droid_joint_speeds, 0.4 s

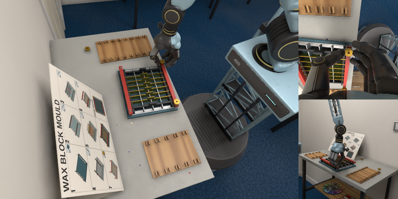R joints 36 26 -4 137 6 18 146, 395 -277 871, -1 0 -100, -98 19 1, 21, tips 0 -22 175, 30 18 177, 0 23 178, -30 16 177. Torso joints 505. Camera 836 243 1610, -32 -40 -86, -88 46 11

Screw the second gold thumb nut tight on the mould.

[0.11, -0.01, 0.12, 0.01, -0.18, -0.01, -0.39, 0.84, 0.000, -0.011, 0.002, 0.000, 0.002, 0.000, 0.000, 0.012, 0.002, 0.000, 0.005, 0.000, 0.000]
